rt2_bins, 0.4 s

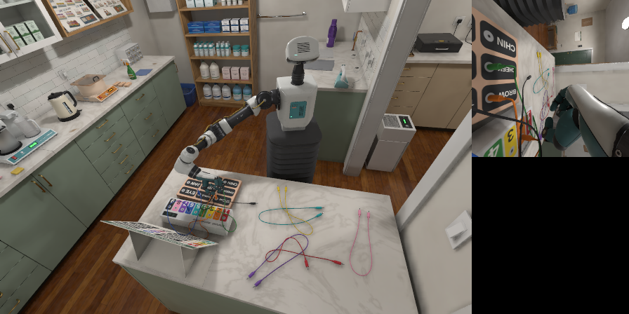R 489 -455 1020, 65 29 -71, -30 95 12, 5, tips 18 33 106, 18 62 108, 7 43 74, -10 41 66, -21 39 60. Base. Camera 1171 -270 1898, -73 -7 -68, -2 100 -9

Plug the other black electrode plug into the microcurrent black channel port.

0 139 131 129 110 165 87 240 128 128 128 128 128 128 128 128 128 128 128 128 128 128 128 128 128 128
